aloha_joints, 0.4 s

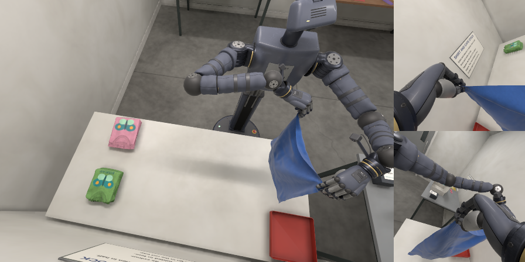R joints 101 34 -74 128 87 -45 27, 352 81 612, 9 40 -91, 19 89 41, 0, tips 15 46 122, 21 54 125, 4 55 124, -12 51 122, -28 53 109. L joints 79 37 -48 78 90 -61 -17, 678 140 611, 29 -34 -90, -57 69 -44, 0, tips 15 -42 125, 23 -52 126, 4 -50 125, -12 -47 122, -28 -49 109. Torso joints 900. Base. Camera 843 -304 1298, -41 -7 -91, -17 99 1
[1.374, 0.651, -0.829, 1.370, 1.564, -1.070, -0.304, 0.00, 0.015, -0.042, 0.125, 0.023, -0.052, 0.126, 0.004, -0.050, 0.125, -0.012, -0.047, 0.122, -0.028, -0.049, 0.109, 1.756, 0.599, -1.288, 2.230, 1.519, -0.780, 0.469, 0.00, 0.015, 0.046, 0.122, 0.021, 0.054, 0.125, 0.004, 0.055, 0.124, -0.012, 0.051, 0.122, -0.028, 0.053, 0.109, 0.900, 0.000, 0.000, 0.000]

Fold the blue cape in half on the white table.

[1.389, 0.662, -0.798, 1.334, 1.652, -1.152, -0.400, 0.00, 0.016, -0.060, 0.119, 0.020, -0.040, 0.122, 0.004, -0.046, 0.124, -0.012, -0.047, 0.122, -0.028, -0.049, 0.109, 1.786, 0.386, -1.291, 2.109, 1.524, -0.796, 0.469, 0.00, 0.017, 0.052, 0.119, 0.020, 0.049, 0.122, 0.004, 0.053, 0.123, -0.012, 0.051, 0.122, -0.028, 0.053, 0.109, 0.900, 0.000, 0.000, 0.000]
